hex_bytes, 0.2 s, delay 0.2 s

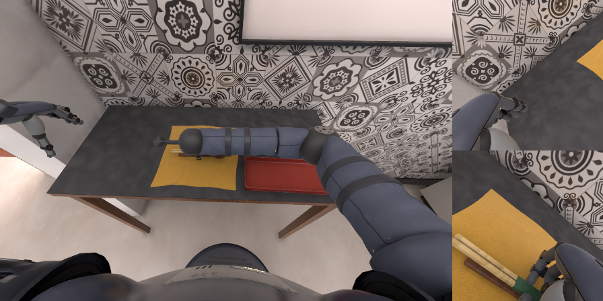R -99 524 379, 0 100 0, 2 0 100, 5, tips 18 32 106, 18 60 108, 6 45 63, -10 43 56, -22 41 51. L -447 342 306, 0 100 0, -5 0 -100, 96, tips 15 12 123, 21 -106 124, 4 -106 125, -13 -107 122, -28 -104 102. Base. Head 3 53. Camera 545, 0 80 60, 100 0 0

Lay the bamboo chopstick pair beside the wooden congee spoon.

7FE80582A800800800FFF7F87EB805800817804800800800800800800800800800800800800800800800000800800800800800800800800800800800800800800800800800800800800
